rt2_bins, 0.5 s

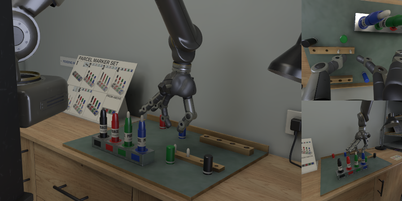R 483 -290 128, 4 10 -99, 42 90 10, 27, tips 0 -26 175, 30 123 158, 0 24 178, -30 124 157. Base. Camera -653 -564 480, 93 29 -23, 31 -95 2

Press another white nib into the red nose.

0 122 92 93 126 130 128 209 128 128 128 128 129 127 128 128 128 128 129 127 128 128 128
